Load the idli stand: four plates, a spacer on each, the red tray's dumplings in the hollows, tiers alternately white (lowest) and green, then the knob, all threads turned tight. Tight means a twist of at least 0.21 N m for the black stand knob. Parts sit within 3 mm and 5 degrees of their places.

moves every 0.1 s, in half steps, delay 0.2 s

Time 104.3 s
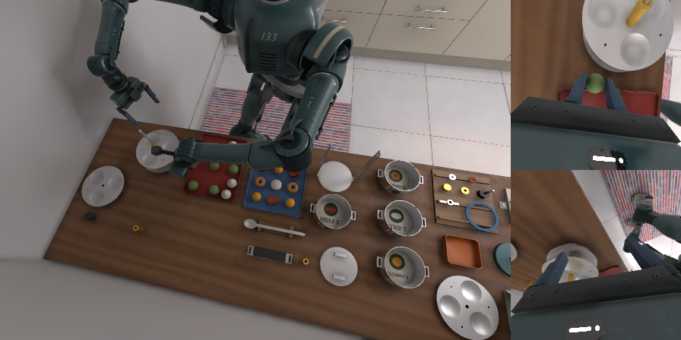C566 R385682391523596486553500585110e386611471 L418690337453587517535500594034e515622316

R499540477477544480500
R497538476476544482500
R496534478476540485500
R495526485482530490500
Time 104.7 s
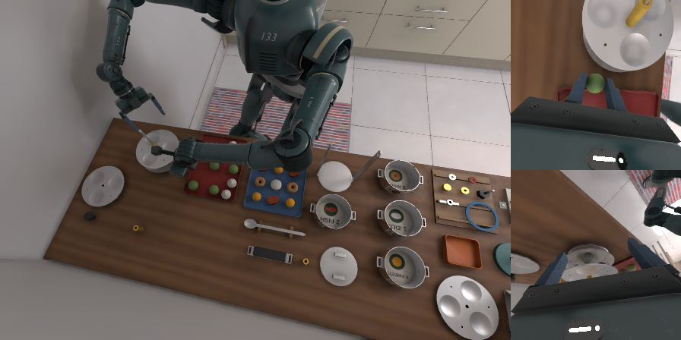C566 R385691386530588463578500563110e386618476 L418690337453587517535500594034e515622316

R496518489487520494500
hold
hold
R500500500500500500500
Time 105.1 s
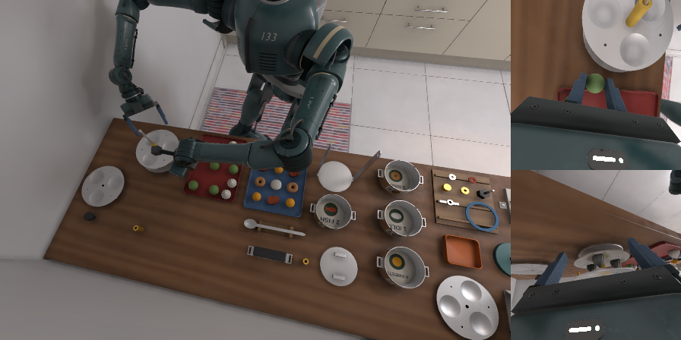C566 R384697383526580445590500543110e386623480 L418690337453587517535500594034e515622316

hold
R498500499
R495502493502490501500
R490502484504478501500
R484504473507464504500
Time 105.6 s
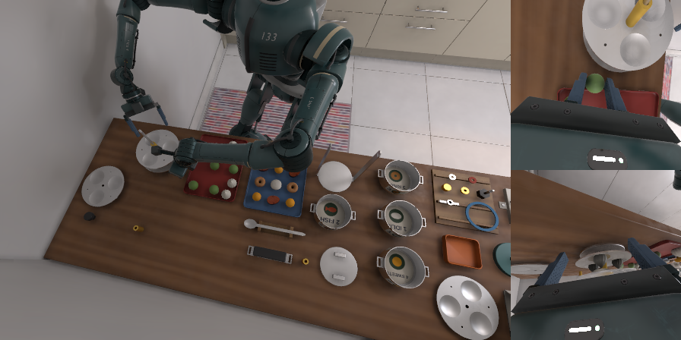C566 R384697382526579444591500542110e386623480 L418690337453587517535500594034e515622316

R478504465508454507500
R475506462508448507500
R472506462508446507500
R472504462506448508500
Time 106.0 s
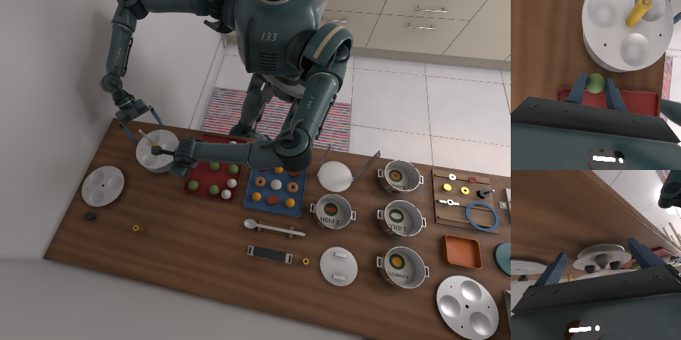C566 R381698377536582455578500563110e385626468 L418690337453587517535500594034e515622316

R475504465505450510500 L500500500503500500500
R480504474503462508500
R485502484502476504500
R491502492500488503500
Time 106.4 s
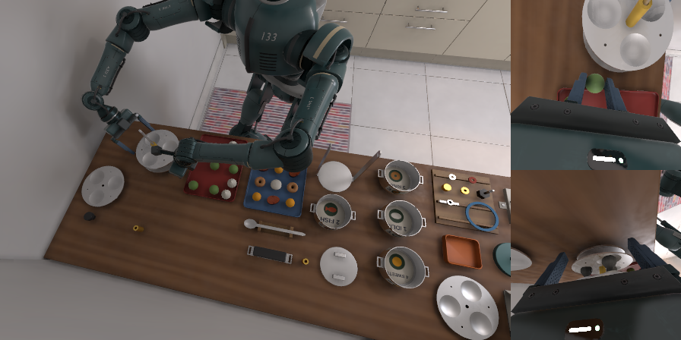C566 R375699369546585475548500588110e388630445 L418690337453587518535500594034e515622316

hold
R497500500
hold
L502500501
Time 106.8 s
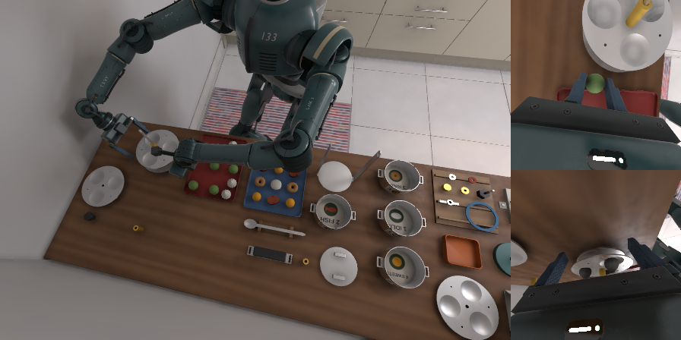C566 R373699367547586481538500593110e391632436 L418690337453586518535499594034e515622316

L515506508497500500500
L532510515e519484493
L551516526
L560522531
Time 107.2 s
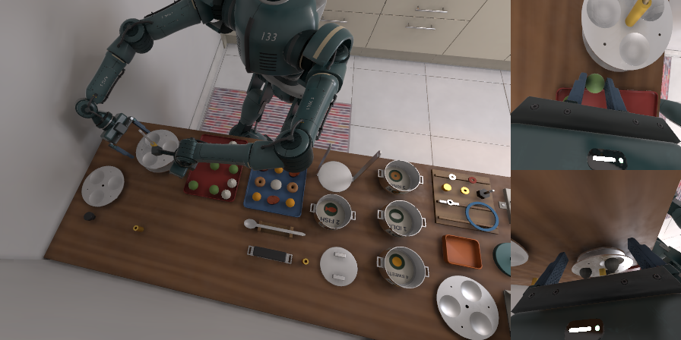C566 R373699367546586481538500593110e391632436 L419691338453587517535500594034e516622316

L549530527
L529534515
L513536506
L503530503500500500510
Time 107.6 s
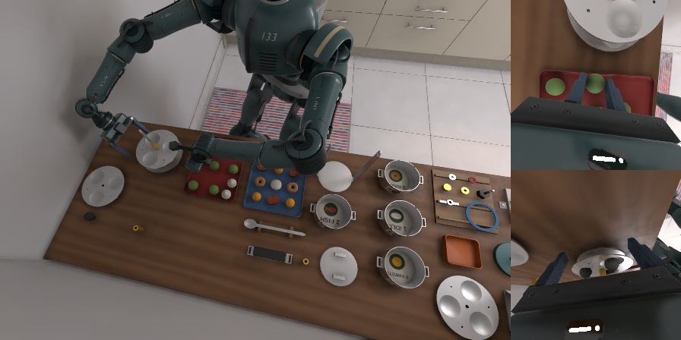C566 R373699367546586481538500593110e391632436 L430695343453586517535501594034e522620314

L502518501500500500508
L500506500
hold
R500498500 L500496500
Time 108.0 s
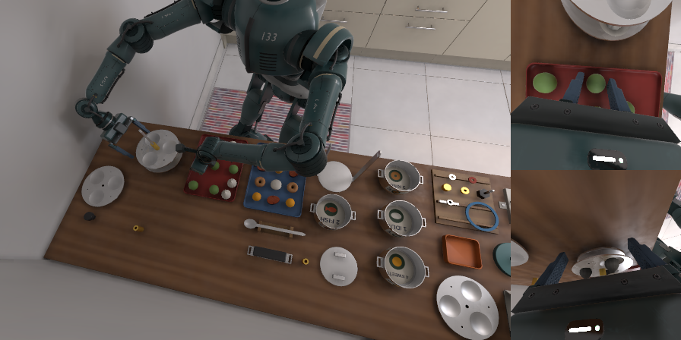C566 R373699367546586481538500593110e391632436 L431701344453587517535500594042e522622313

R500480500 L500480500
R500458500 L501458498
R500430500 L511430496
R503410500 L518410495500500500494e535450496
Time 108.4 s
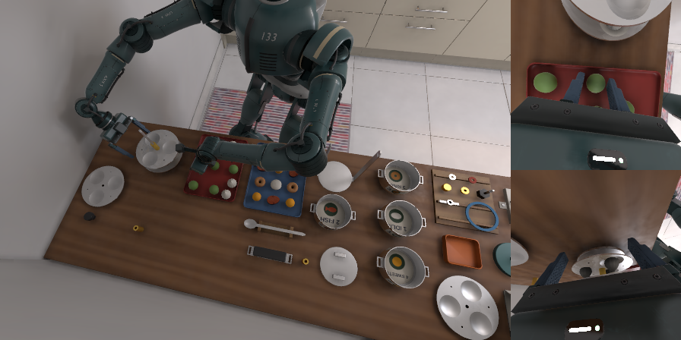C566 R373698367546586481538500593110e391631437 L431700344453587517535500594042e523622313

R503398505502496504500 L507402498502498504500e530448499
R504398511503490508500 L486402507503496508500
R506410527505480518500 L457410516505494512500
R511428542507472528500 L434416524505492515500
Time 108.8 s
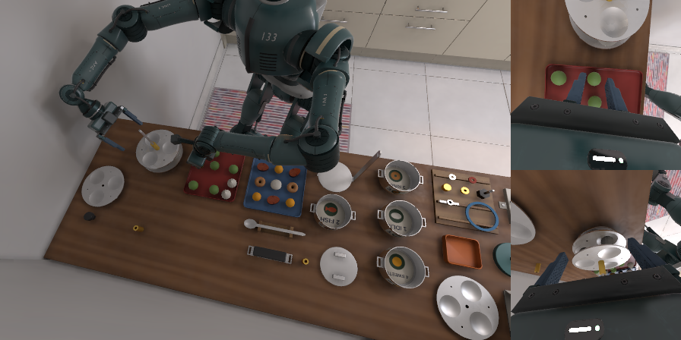C566 R373680367545587482537500593110e389622440 L433682343452586517534500594036e528613313

R512452550508466533500 L421420529504490517500
R512470550508464536500e502446547 L420420528504490517500
R510476549505462539500 L424424526505492518500
R510476549503462540500 L429428523504492517500
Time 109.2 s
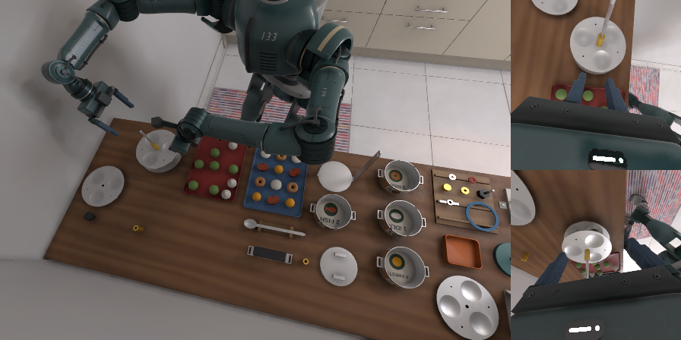C566 R375665375531595493519501598110e389609448 L421664348442580517529500596036e523607315

R512474547498462538500 L444444518504494514500
R510474546497462537500 L461464514502496510500
R510474543494462537500 L482482505
R511472545491462537500
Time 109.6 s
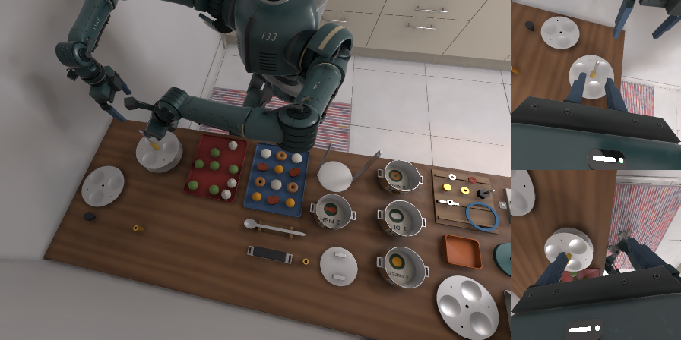C566 R377659386503600500491501600110e389600460 L407649353433572516523500597036e514603320

R513472543488462538500
R513472540487464536500
R512472537485466532500
R512474535483468528500
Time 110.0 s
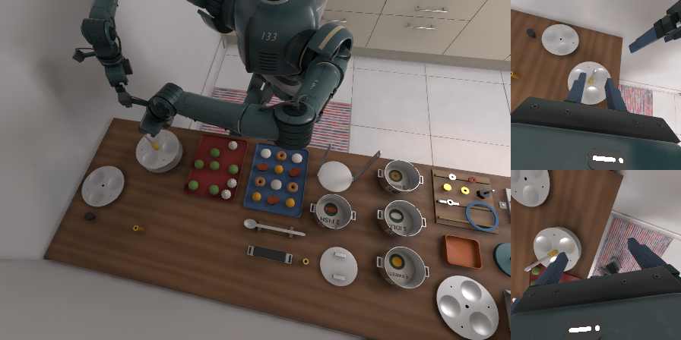C566 R379653395477597490464501593110e391598476 L404647354431571516522500597036e513602321

R510480528487474521500
R505488518492482515500
R502494507496492507500
R502498501
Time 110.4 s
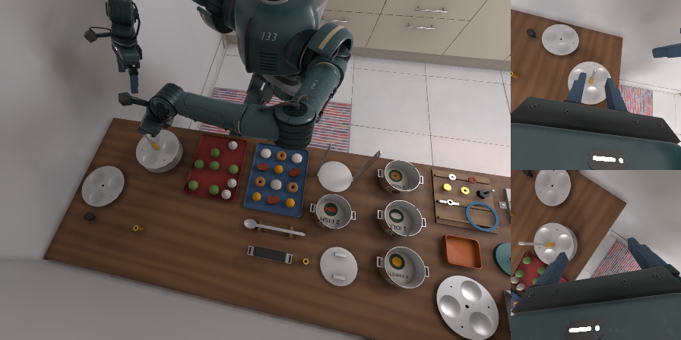C566 R382648402461588473443501582110e393603492 L404647354431571516522500597036e513602321

hold
hold
L483508504
L467516508
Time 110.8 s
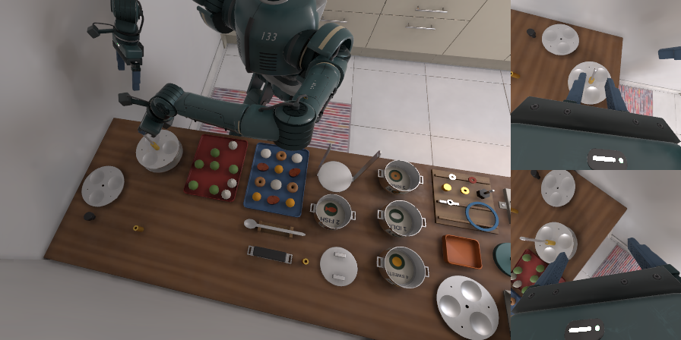C566 R382647403460586470440500580110e394605495 L404647353431571516522500597036e513602321

L450528512e455514521
L444538512e449522525
L461548508e461526517
L483558501e479528506
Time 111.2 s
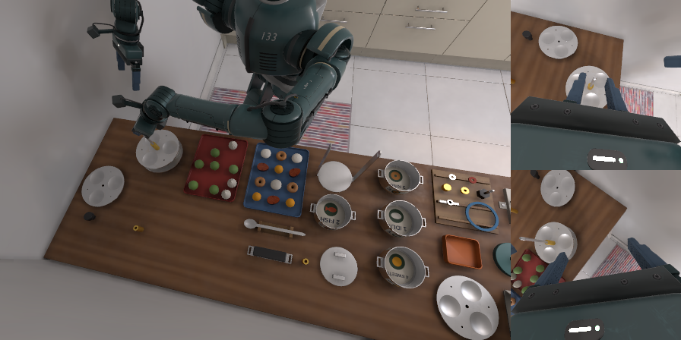C566 R382647403460586470440500580110e394605495 L397651355431571516523500597036e507604324

L496562499e490528499
L500564500e493524499
L500564500
L500562500
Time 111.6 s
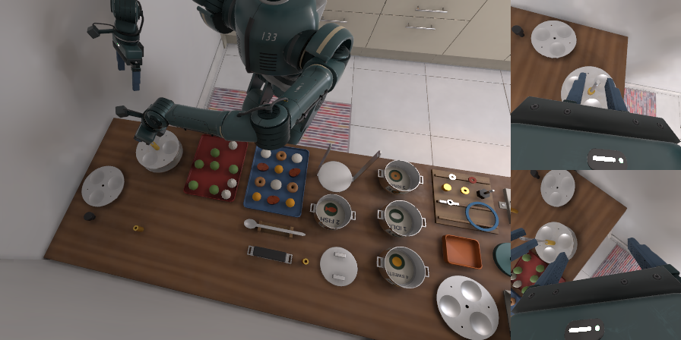C566 R382647403460586470440500580110e394605494 L393663356431571516523500597036e501610326

L500562500
L500560500
L500552500
L498538499
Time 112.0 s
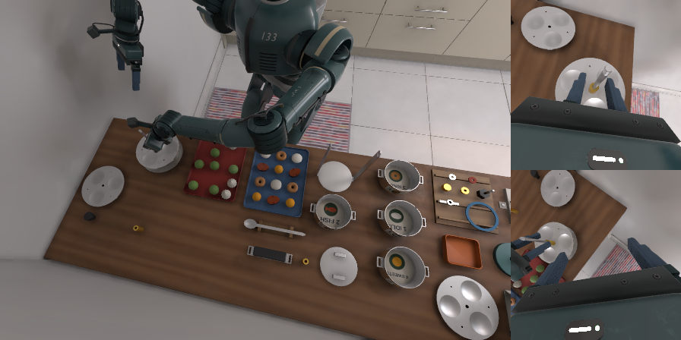C566 R382647403460586470440500580110e394605494 L393677356431571516523500597036e500616326

L498520499
L500506500
hold
L501500498500500500476
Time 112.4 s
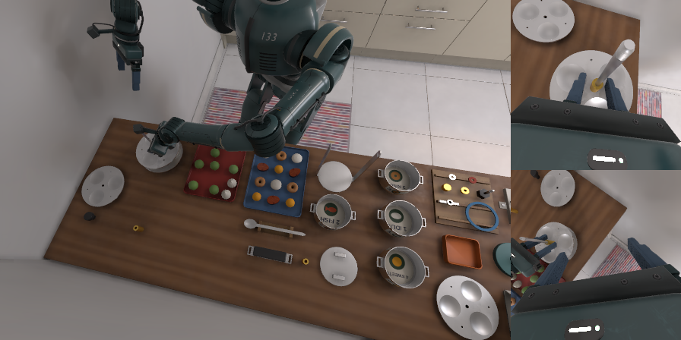C566 R382647403460586470440500580110e394605495 L393684356431571516523500597036e498620326

hold
L500500500
hold
hold
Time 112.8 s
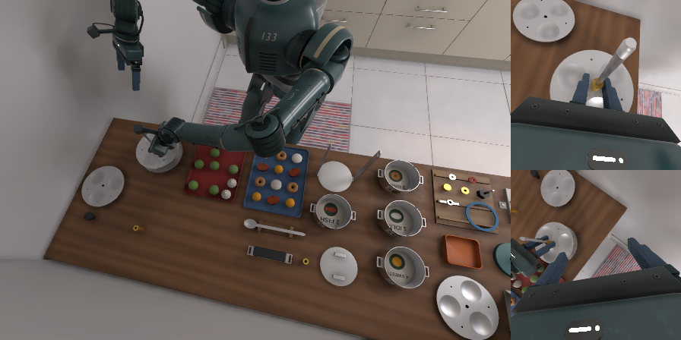C566 R382647403460586470440500580110e394605495 L393684356431571516523500597020e499620326

hold
L498498499500500500493
L498484499500500500504
L498466499
L500452500
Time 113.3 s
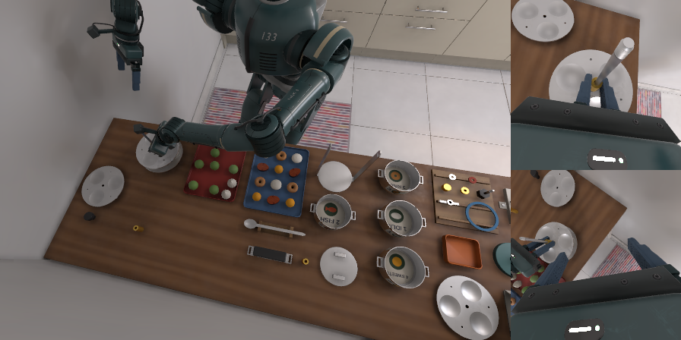C566 R382647403460586470440500580110e394605495 L393684356431571516523500597017e499620326

L500448500
L500448500
L500446500
L500446500
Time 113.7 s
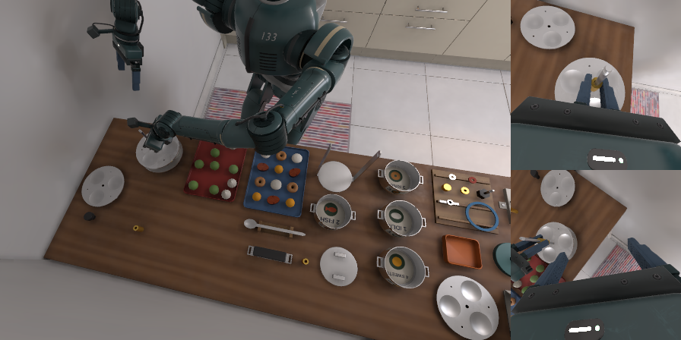C566 R382647403460586470440500580110e394605495 L393674356431571516523500597017e500616326

L500448500
L500446500
L500446500
L500448500e505474504
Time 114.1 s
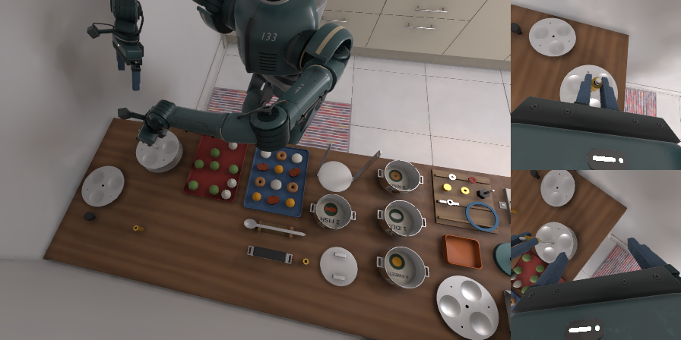C566 R382647403460586470440500580110e394605494 L393663356431571516523500597017e501611326

L500450500e506470505
L500454500e505478504
L502464501e503486503
L500480500e502492501
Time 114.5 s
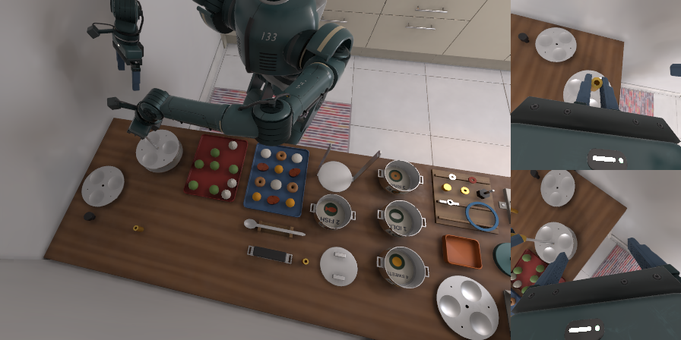C566 R382647403460586470440500580110e394605494 L393652356431571516523500597017e502606326

hold
hold
hold
hold
L521496497
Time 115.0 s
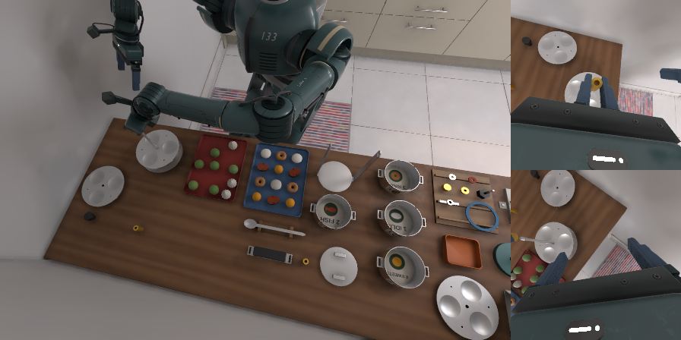C566 R382647403460586470440500580110e394604494 L393648356431571516523500597017e503604327

L543490490
L571488474500494500500
L585496463500486500500
L580518445500468500500
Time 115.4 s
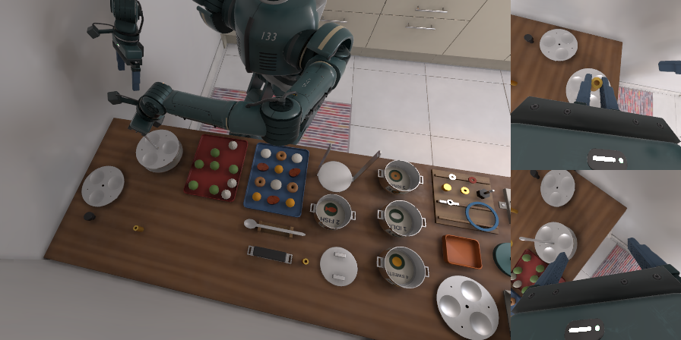C566 R382647403460586470440500580110e394605495 L399647354431571515522500598017e507603324

L559542432500454500500
L545558425500446500500
L538562424500442500500
L535560427500442500500
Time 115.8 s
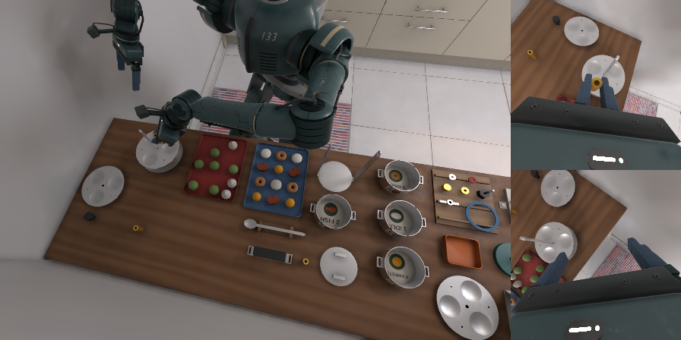C566 R382647403460586470440500580110e394605495 L414652342429570497497500600017e521598319

L535562427502442501500
L535562427502442501500e492528493
L536562428500442500500e484528497
L538560429500442500500e481532497
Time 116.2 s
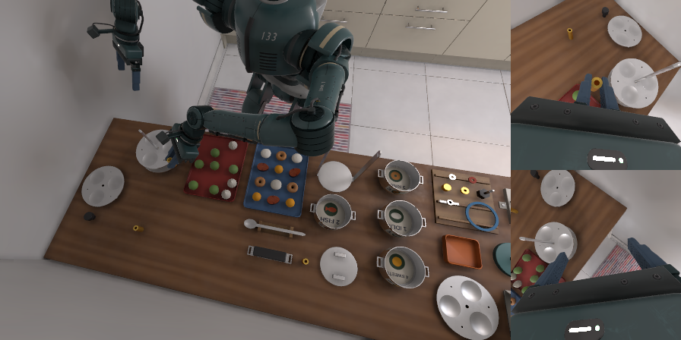C566 R382647403460586470440500580110e394604495 L421665327436571470457500590017e523602317

L539560428500442500500e481536497
L541562429500442500500e476538500
L541562432500444500500e475540502
L538560435500446500500e477542501
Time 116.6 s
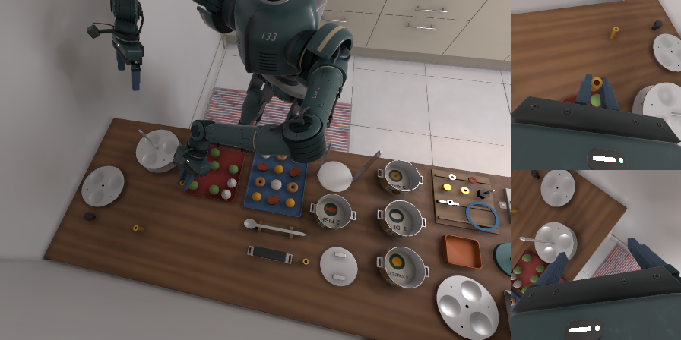C566 R382647403460586470440500580110e394605495 L430679312454571446424500565017e520608316

L536556441500450500500e475540504
L530542454500460500500
L521528470500472500500
L509514487
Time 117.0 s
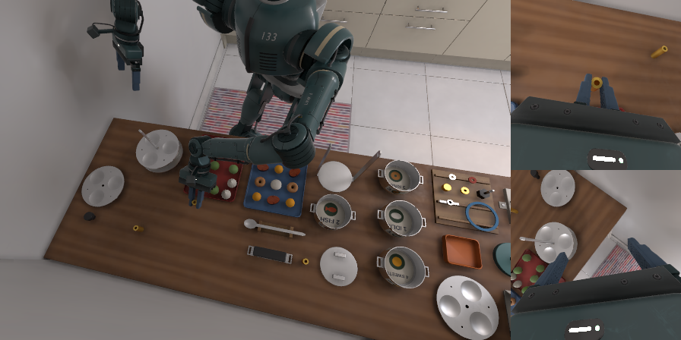C566 R382647403460586470440500580110e394605495 L437691298478571433405500531017e515617317

L503504497
hold
L500498500
hold
hold
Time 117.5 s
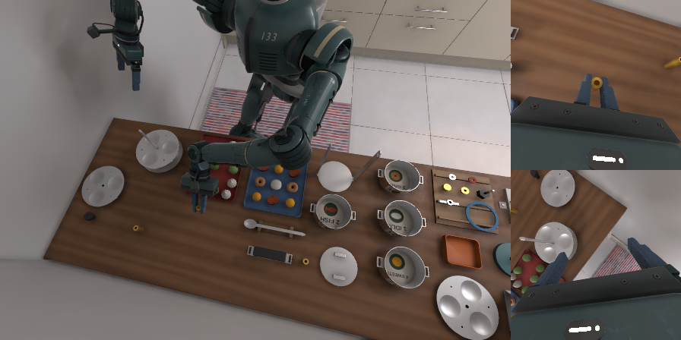C566 R382647403460586470440500580110e394605495 L439694296483571431403500523017e513620317

L500512500500498500500
L500524500
L499528502
L499524502
L500518500
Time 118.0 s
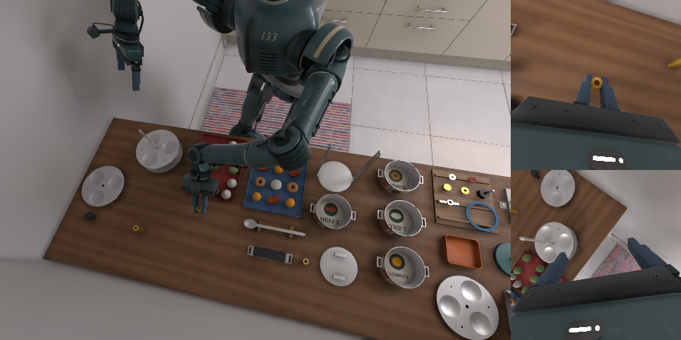C566 R382647403460586470440500580110e394605495 L439697295484571431403500522017e512621317

L500514500
L500508500
hold
hold
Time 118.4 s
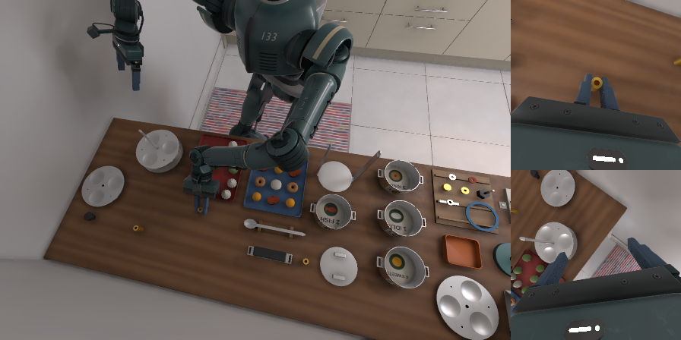C566 R382647403460586470440500580110e394605495 L439700296484571431403500522017e512624318

hold
L500502500
hold
L500504500
hold
L500502500
